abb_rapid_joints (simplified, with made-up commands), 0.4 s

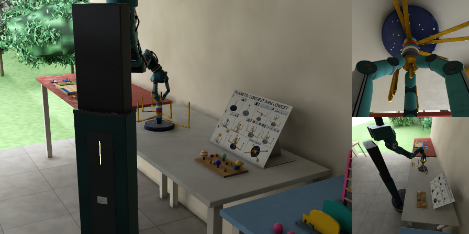R joints -11 40 57 -39 -92 -98, 598 32 172, 1 1 -100, -27 96 1, 20, tips 0 -19 153, 16 9 152, -16 9 152. Torso joints 772. Base. Camera -1693 -825 769, 91 30 -28, 32 -95 0
MoveAbsJ [-11.1,39.9,56.6,-39.3,-91.8,-97.5], v10, fine, tool0;
g_MoveTo 20.4;
Set_thumb [0.0,-18.7,152.8];
Set_index [15.5,9.0,151.6];
Set_middle [-16.3,9.4,152.0];
Set_torso [772.4];
Set_base [0.0,0.0,0.0];

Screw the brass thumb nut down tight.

MoveAbsJ [-11.0,45.2,47.6,-39.1,-101.0,-81.1], v100, fine, tool0;
g_MoveTo 20.7;
Set_thumb [0.0,-17.8,151.8];
Set_index [16.7,10.0,153.5];
Set_middle [-15.5,8.5,152.7];
